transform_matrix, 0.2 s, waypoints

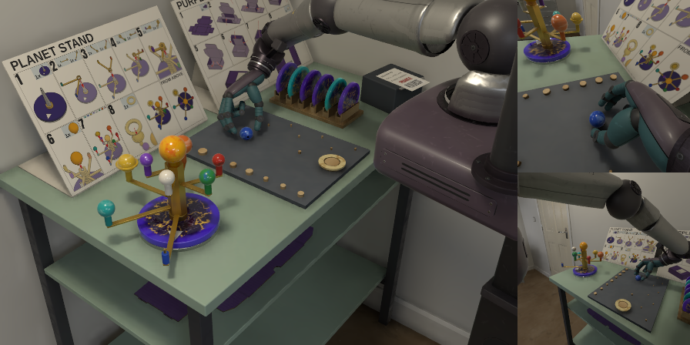R 630 -20 38, -47 25 -85, 48 88 0, 42, tips 15 18 124, 24 75 126, 6 75 125, -9 40 66, -21 39 60. Base. Camera -308 833 764, 60 -57 -56, -69 -72 0
matrix: -0.745 0.476 -0.468 0.630 0.403 0.880 0.253 -0.020 0.532 0.000 -0.847 0.038; gripper: 0.042; thumb: 0.015 0.018 0.124; index: 0.024 0.075 0.126; middle: 0.006 0.075 0.125; ring: -0.009 0.040 0.066; little: -0.021 0.039 0.060
base: 0.000 0.000 0.000

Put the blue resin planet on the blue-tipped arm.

matrix: -0.745 0.476 -0.467 0.625 0.403 0.879 0.253 -0.018 0.531 0.000 -0.847 0.031; middle: 0.006 0.076 0.125; ring: -0.009 0.040 0.065
